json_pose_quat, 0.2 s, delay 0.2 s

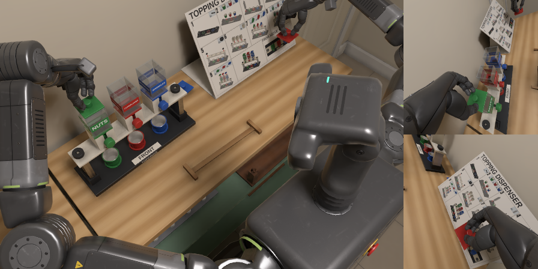R 505 -477 163, 0 0 -100, 79 61 0, 9, tips 15 34 124, 23 57 125, 6 58 125, -10 43 56, -22 42 51. L 549 211 310, -7 0 -100, -72 69 5, 26, tips 15 -26 124, 24 -67 125, 6 -67 125, -10 -40 60, -22 -41 54. Base. Camera -15 331 905, 43 -36 -83, -65 -76 -1
{"right": {"position": [0.505, -0.477, 0.163], "rotation": [0.001, -0.442, -0.897, 0.000], "gripper": 0.009, "thumb": [0.015, 0.034, 0.124], "index": [0.023, 0.057, 0.125], "middle": [0.006, 0.058, 0.125], "ring": [-0.010, 0.043, 0.056], "little": [-0.022, 0.042, 0.051]}, "left": {"position": [0.549, 0.211, 0.310], "rotation": [0.032, 0.393, -0.919, -0.013], "gripper": 0.026, "thumb": [0.015, -0.026, 0.124], "index": [0.024, -0.067, 0.125], "middle": [0.006, -0.067, 0.125], "ring": [-0.010, -0.040, 0.060], "little": [-0.022, -0.041, 0.054]}, "base": [0.000, 0.000, 0.000]}

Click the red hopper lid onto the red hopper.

{"right": {"position": [0.512, -0.383, 0.212], "rotation": [0.003, -0.446, -0.895, 0.000], "gripper": 0.000, "thumb": [0.016, 0.053, 0.117], "index": [0.022, 0.048, 0.121], "middle": [0.006, 0.047, 0.120], "little": [-0.021, 0.041, 0.052]}, "left": {"position": [0.519, 0.277, 0.325], "rotation": [0.021, 0.427, -0.904, -0.008], "thumb": [0.015, -0.026, 0.125], "index": [0.024, -0.067, 0.126], "ring": [-0.010, -0.041, 0.064], "little": [-0.022, -0.040, 0.058]}}
